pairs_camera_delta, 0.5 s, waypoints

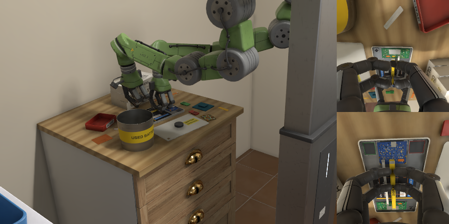R -29 -11 1762, 4 91 41, 64 29 -71, 3, tips 19 -10 130, 18 9 130, -18 10 130, -18 -9 130. L -126 -28 1666, 16 86 49, -64 -29 72, 0, tips 0 0 147, 18 -11 108, -18 -11 108, -18 11 108. Base. Camera 1628, -6 -91 -41

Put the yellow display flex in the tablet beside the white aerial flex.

R: position x=-1 y=+4 z=+2 rotation rx=-0.1 ry=+0.0 rz=+0.1 grip=-3 thumb thumb_x=+0 thumb_y=+2 thumb_z=-1 index index_x=+0 index_y=-3 index_z=-1 middle middle_x=+0 middle_y=-4 middle_z=-2 ring ring_x=+0 ring_y=+4 ring_z=-2 | L: position x=+0 y=+0 z=+0 thumb thumb_x=+0 thumb_y=+0 thumb_z=+0 index index_x=+0 index_y=-1 index_z=+1 middle middle_x=+0 middle_y=+0 middle_z=+0 ring ring_x=+0 ring_y=+0 ring_z=+0 | base forward=+0 left=+0 turn_left=+0.0
